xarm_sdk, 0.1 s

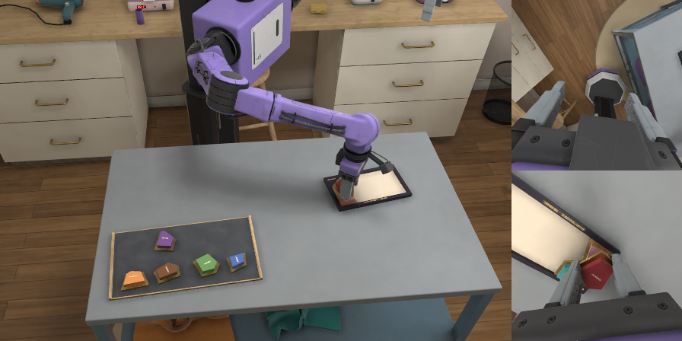R 559 -325 62, -1 0 -100, 4 -100 0, 46. L 551 211 340, 0 0 -100, 1 -100 0, 94. Base. Camera 821 -1256 1078, -36 60 -71, 86 51 0
right.set_servo_cartesian([558.9, -324.7, 62.4, 179.8, 0.5, 2.4])
right.set_gripper_position(414)
left.set_servo_cartesian([551.4, 210.7, 340.3, -179.9, -0.3, 0.5])
left.set_gripper_position(850)
base.move(0.0, 0.0, 0.0)

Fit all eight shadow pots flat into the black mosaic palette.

right.set_servo_cartesian([591.9, -286.1, 55.4, 180.0, -0.1, 7.6])
right.set_gripper_position(351)
left.set_servo_cartesian([551.4, 210.8, 340.2, -180.0, -0.1, 0.5])
